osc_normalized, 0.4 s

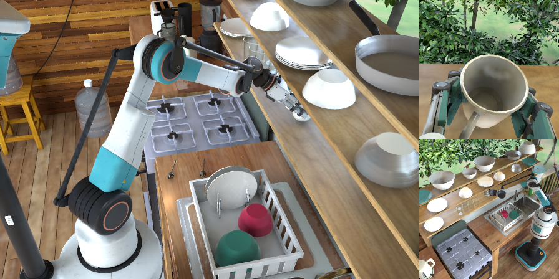R 396 -738 468, -22 -80 -56, -96 27 0, 69. Camera -783 -115 1334, 76 -17 -62, -22 -98 0

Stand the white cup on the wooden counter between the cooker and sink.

[0.010, 0.032, 0.001, -0.007, 0.006, -0.001, 0.01]
